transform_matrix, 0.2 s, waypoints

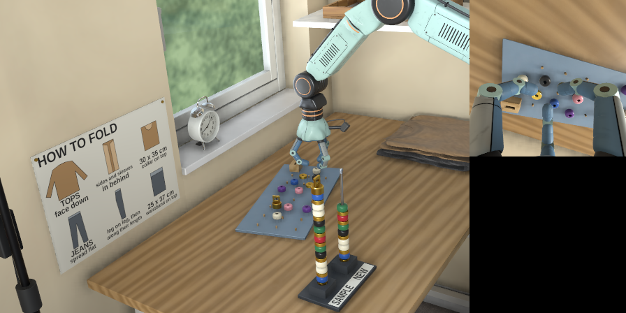R 568 -30 59, -1 0 -100, 2 100 0, 35, tips 0 -25 132, 22 12 132, -22 13 132. Base. Camera -259 1373 817, 57 -72 -40, -80 -59 -10
matrix: -1.000 0.017 -0.008 0.568 0.017 1.000 0.004 -0.030 0.008 0.004 -1.000 0.059; gripper: 0.035; thumb: 0.000 -0.025 0.132; index: 0.022 0.012 0.132; middle: -0.022 0.013 0.132
base: 0.000 0.000 0.000

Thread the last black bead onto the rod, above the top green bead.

matrix: -1.000 0.016 -0.002 0.570 0.016 1.000 0.002 -0.032 0.002 0.002 -1.000 0.053; middle: -0.023 0.012 0.133
